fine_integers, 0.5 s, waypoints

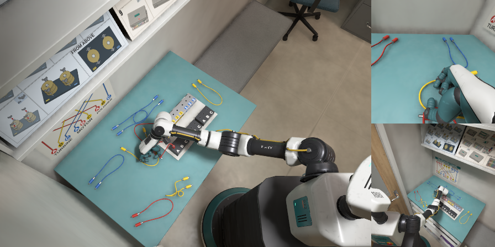R 595 -279 10, -20 41 -89, 92 38 -3, 13, tips 17 27 107, 17 67 108, 6 43 74, -10 40 66, -22 39 59. Base. Camera 497 86 1272, -5 -41 -91, -100 0 5
59524,-27883,963,-15205,-22482,-3288,1342,1712,2690,10650,1717,6717,10793,648,4346,7428,-965,4001,6618,-2171,3916,5908,0,0,0

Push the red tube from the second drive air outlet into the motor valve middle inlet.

59432,-27906,5488,-15213,-22520,-3313,1211,1744,2824,10631,1688,6697,10790,648,4369,7393,-969,3999,6563,-2155,3917,5917,0,5,-5
